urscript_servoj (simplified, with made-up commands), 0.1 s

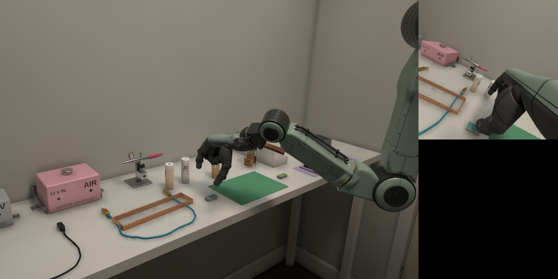R joints -26 -2 123 -24 -72 40, 574 167 863, 32 14 -94, 93 -25 28, 46, tips 19 11 149, 19 100 150, 8 53 89, -13 49 79. Torso joints 587. Base. Camera 14 966 1280, 55 -78 -31, -81 -58 3
servoj([-0.4507, -0.0324, 2.1529, -0.4186, -1.2549, 0.7047])
rq_move(153)
set_thumb([0.019, 0.011, 0.149])
set_index([0.019, 0.100, 0.150])
set_middle([0.008, 0.053, 0.089])
set_ring([-0.013, 0.049, 0.079])
set_torso([0.587])
set_base([0.000, 0.000, 0.0000])

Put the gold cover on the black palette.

servoj([-0.4931, 0.0882, 2.0219, -0.3495, -1.3138, 0.7585])
rq_move(152)
set_index([0.020, 0.100, 0.150])
set_ring([-0.013, 0.048, 0.079])
set_base([0.000, 0.000, 0.0003])
